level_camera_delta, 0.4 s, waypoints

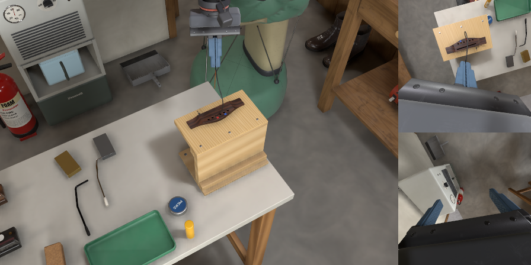R -557 728 1344, 0 100 0, 36 0 -93, 110. L 14 723 722, 1 95 -32, -100 0 -2, 0. Camera 1867, -3 81 58, 100 3 0

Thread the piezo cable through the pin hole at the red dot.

R500500501500500500500 L500505497500500500499
